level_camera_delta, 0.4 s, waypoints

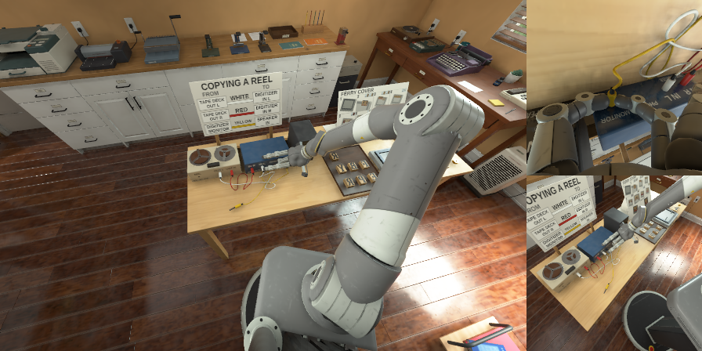R 116 771 601, -43 86 28, -90 -37 -24, 6, tips 0 -20 158, 30 125 156, 0 10 161, -30 126 155. Camera 812, 0 82 57, 100 0 0

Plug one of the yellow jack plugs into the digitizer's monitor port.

R507504476507490503514t500494500i500500500m500510499r500500500
